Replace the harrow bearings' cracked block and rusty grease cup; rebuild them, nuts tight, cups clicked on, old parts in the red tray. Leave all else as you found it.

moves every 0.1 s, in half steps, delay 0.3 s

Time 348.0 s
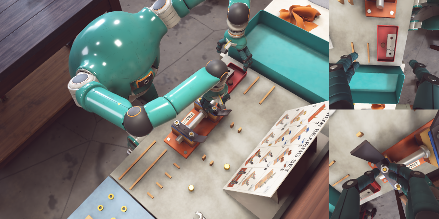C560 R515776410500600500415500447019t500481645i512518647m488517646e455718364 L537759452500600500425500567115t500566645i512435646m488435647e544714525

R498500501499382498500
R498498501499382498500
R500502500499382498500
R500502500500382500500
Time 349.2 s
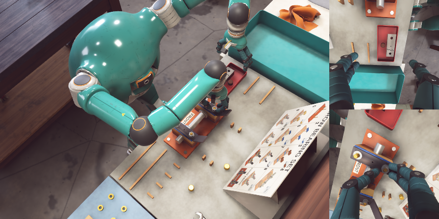C560 R515777410500600500600500500019t500481645i512518647m488517646e457728362 L537759452500600500425500567115t500566645i512435647m488435647e544714525

R500500500
Rt500504500i500495500m500496500
R502500499t500505500m500495500
R502500499i500494500
R502502499t500505500i500494500m500495500
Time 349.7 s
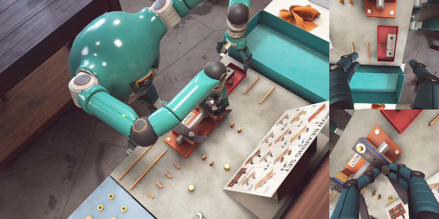C560 R515778410500600500600500510019t500481645i512518647m488517646e457729361 L537759452500600500425500567115t500566645i512435647m488435647e544714525

Rt500500501i500494500m500499500
Rt500503499i500498499m500498499
R500500500500508500500t500507497i500496498m500496498
R500500500500546500500t500509496i500496497m500495498
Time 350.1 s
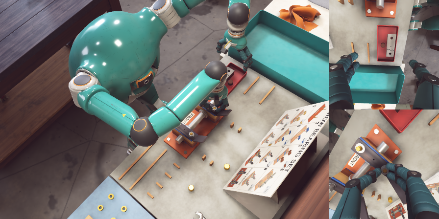C560 R515778410500600500600500509010t500485646i512512648m488513647e458729362 L537759452500600500425500567115t500566645i512435646m488435647e544714525

R501500502500586500500
R501500502500606500500i500494498m500495499
R503498501500608500500t500508497
R502498499501610502500t500509496i500493497m500494498e497482503
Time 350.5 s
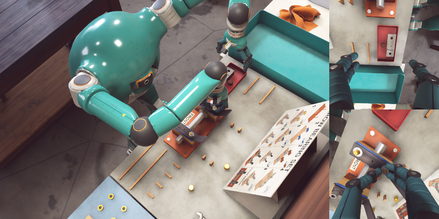C560 R515778410500600500597500477008t500487645i512511646m488512646e457729362 L537759452500600500425500567115t500566645i512435647m488435647e544714525

R502500499501610502500t500511496i500492497m500494498
R502500499500610500500
R502498499500610500500t500511495
R502498499500610500500
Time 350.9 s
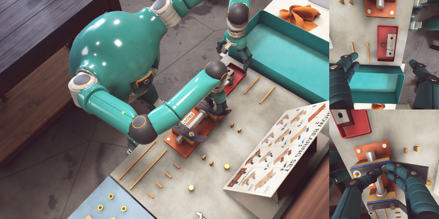C560 R515778410499600500550500413007t500487645i512511646m488511646e457725362 L537759452500600500425500567115t500566645i512435647m488435647e544713525

R502498499500610500500m500494497e495478504
R502498499500610500500
R501498497501610502500
R501498497501610502500
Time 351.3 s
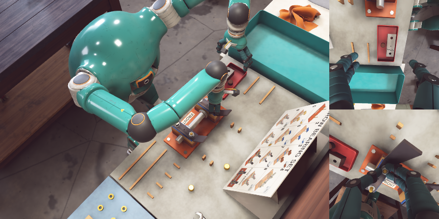C560 R516778410500600500470500404007t500487645i512511646m488511646e456722363 L537759452500600500425500567115t500566645i512435647m488435647e544713525

R501498497500608500500
R499498498500610500500
R499498498501610502500e494476506
R499498498501608502500
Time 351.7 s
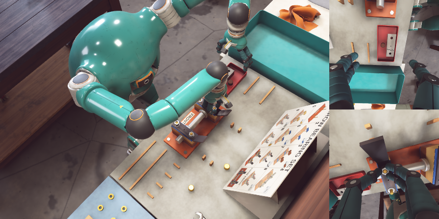C560 R516778410500600500410500456007t500487645i512511646m488511646e456719364 L537759452500600500425500567115t500566645i512435647m488435647e544713525

R500496500501610502500
R500496500501610502500
R500496500500610500500
R500498500500610500500e493472511
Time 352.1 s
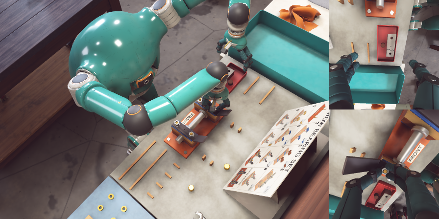C560 R516778410500600500407500536007t500487645i512511647m488511646e455715365 L537759452500600500425500567115t500566645i512435647m488435647e544714525

R500496500500610500500
R501496502501608502500
R501496502503608501500
R501496502502610499500
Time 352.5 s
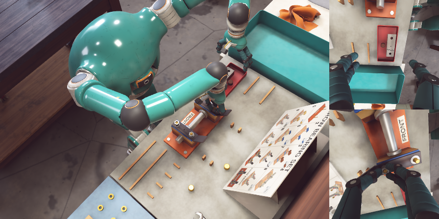C560 R515778409500600499463500593007t500488645i512511647m488511646e453709367 L536759452500600500425500567115t500566645i512435647m488435647e544714525

R501496504500604500500
R501496504500566500500
hold
Rm500496499
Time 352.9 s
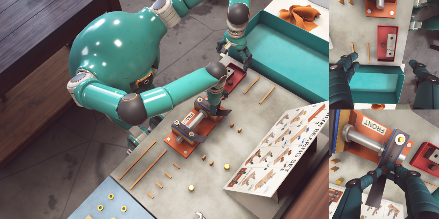C560 R515778409500600499540501592007t500487645i512511647m488510645e453705370 L536759452500600500425500567115t500566645i512435647m488435647e544714525

R503498503502500499500t500510496m500494498
hold
Rt500508497i500494497m500495498
R503498503500498500500t500503499i500498499m500499500
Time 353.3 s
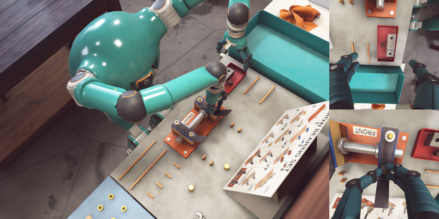C560 R515778409500600500550501587007t500487645i512511647m488510646e452704370 L536759452500600500425500567115t500566645i512435647m488435647e544714525

R501498504500494500500t500499500i500501500m500501500
R501494504500488500500t500498499i500503500m500503500
R501490502500476500500t500498499i500504500m500504500
R500494500500438500500t500498499i500505500m500505500
